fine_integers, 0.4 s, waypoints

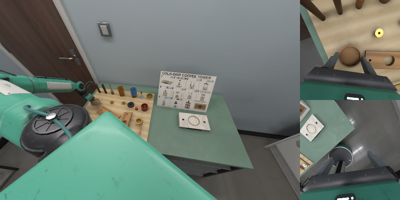R 486 -311 1149, 0 0 -100, 0 -100 0, 110. L 265 772 801, 21 0 -98, 2 -100 1, 73. Base. Head 38 49. Camera 113 50 1475, 51 41 -76, 62 -78 0
48593,-31066,114887,31414,-5,-27,11000,26513,77227,80138,31192,287,3382,7302,0,0,0,6682,8541

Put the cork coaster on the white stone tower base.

48657,-31049,114858,31425,-4,-21,11000,33330,63887,81697,31155,265,3384,6812,-8,0,-1,6676,8540
